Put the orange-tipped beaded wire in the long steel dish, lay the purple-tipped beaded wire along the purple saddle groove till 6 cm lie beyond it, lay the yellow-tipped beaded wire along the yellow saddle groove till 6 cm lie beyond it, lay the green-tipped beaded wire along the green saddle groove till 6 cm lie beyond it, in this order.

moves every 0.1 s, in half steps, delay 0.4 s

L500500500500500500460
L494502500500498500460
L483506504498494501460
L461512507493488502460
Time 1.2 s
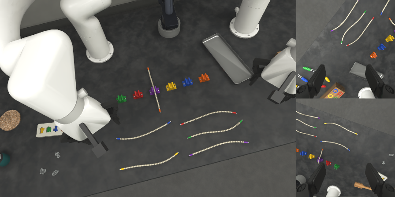C566 R454646291520598495417514446089e421561396 L573655322480598491418488556089e599562427

L442518508489482503460
L419526513485476502460
L407532516483470504461
L397534518481468503500
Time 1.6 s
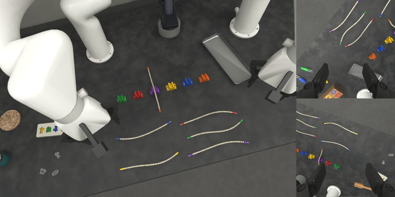C566 R454646291520598495417514446089e421561396 L569656323480597488416489552070e599562428

L401534517481468501500
L403532515481470501500
L410530515482474500500
L414528516484476500500
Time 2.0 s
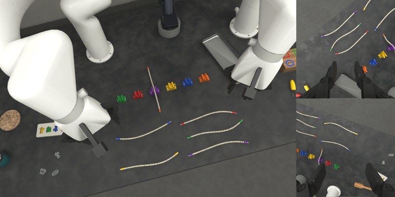C566 R454646291520598495417515446089e421561396 L552661325481595476408491538038e598562430

L416526514485476501500
L422526514485476501500
L416528516486476499500
L405530516484472496500
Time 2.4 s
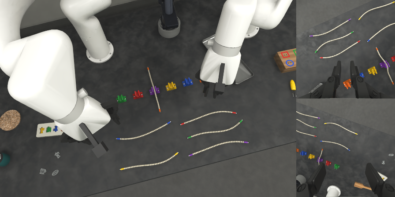C566 R454646291520598495417514446089e421561396 L532668329488591460402495518022e588561426

L400530514481470495500
L399532518481470495500
L408534514483474496500
L424540514487480495500
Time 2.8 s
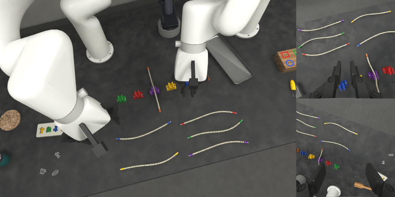C566 R454646291520598495417514446089e421561396 L515674332497586450400497500022e580561417

L452540511491484496500
L476536506
L491524502
L500510498499498498500
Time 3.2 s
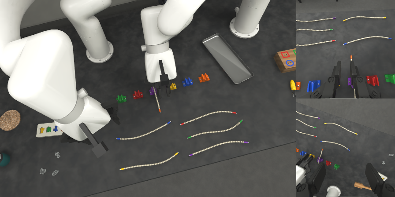C566 R454646291520598495417514446089e421561396 L494682335510580440402499481022e568568400

hold
hold
hold
hold
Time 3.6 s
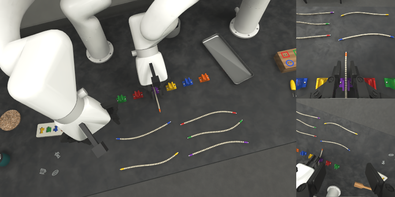C566 R454646291520598495417514446089e421561396 L489688336516577439403500475022e559574393

L500510500
L500520498
L502532499
L500534498
L500532500
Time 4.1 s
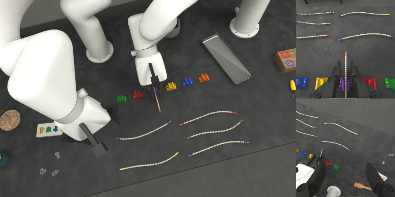C566 R454646291520598495417514446089e421561396 L489688336516577439403500475022e559574393

L500522500
L500512500
hold
hold
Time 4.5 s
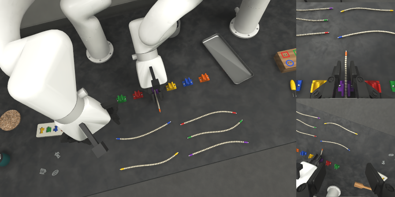C566 R454646291520598495417514446089e421561396 L489695336516577439403501475022e556577390

L500498500500500500478
hold
hold
hold
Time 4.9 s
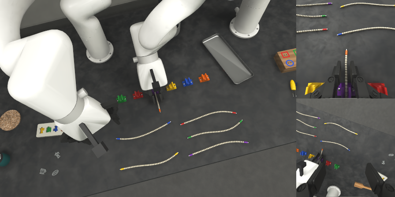C566 R454646291520598495417514446089e421561396 L489697336516577439403500475022e555578389

hold
hold
hold
hold
hold
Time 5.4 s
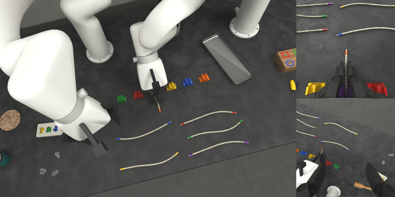C566 R454646291520598495417514446089e421561396 L489697336516577439403500475005e555578389

hold
R508504500498496500460 L500492502
R521510499496492499460 L499482506
R543518500493486496460 L495464513
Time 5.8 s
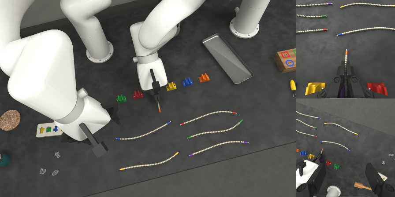C566 R454646291520598495417514446089e421561396 L489697336516577439403500475004e555578389

R560526500491478496460 L495450519500498500500
R574532502487472495460 L491430527
R582536502485470492460 L492416531502496500500
R586540501486468490460 L489400536502494500500
R584538500486468488466 L492398539
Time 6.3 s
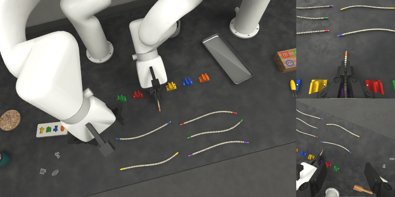C566 R458648291522597494421514441082e422561395 L489693337516577439403500475004e557576391

R584538500486468488500 L498402541500496498500
R586540501487466486500 L508408543501494496500
R586540501487466486500 L523424547501494496500
R585536498487468484500 L539438551501494496500
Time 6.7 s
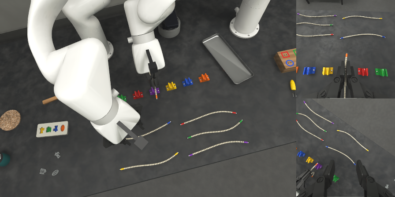C566 R478657291530595490439511421043e428562389 L487673345517578439404499472004e565567405

R585536498489468485500 L563460553503494495500
R583540498490466483500 L579472555503494495500
R583538498492466484500 L589486557504494493500
R581538497492468484500 L595490559502494492500
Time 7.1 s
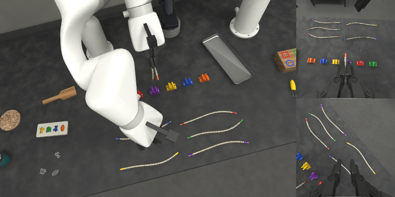C566 R496665291540591491462508408023e436564382 L490654355519577440405500470004e573562418

R584538500494466482500 L599492560504492491500
R579540497496466483500 L599494560506492491500
R577540497496468483500 L602498561509492490500
R571542497496472483500 L603504559514490487500
